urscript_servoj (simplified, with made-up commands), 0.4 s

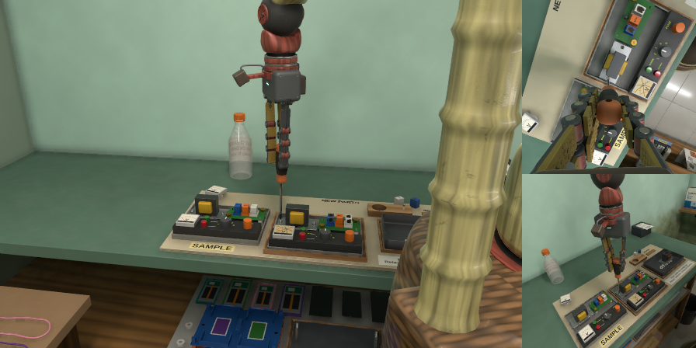R joints -17 20 32 89 0 38 103, 581 171 1061, 0 0 -100, -100 -8 0, 26. Torso joints 395. Base. Camera -277 392 1375, 91 -19 -37, -21 -98 -1
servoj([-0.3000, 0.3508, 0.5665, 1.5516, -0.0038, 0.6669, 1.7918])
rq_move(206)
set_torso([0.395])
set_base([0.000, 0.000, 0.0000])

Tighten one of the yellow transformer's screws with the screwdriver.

servoj([-0.2969, 0.3502, 0.5675, 1.5511, -0.0051, 0.6665, 0.9045])
rq_move(223)
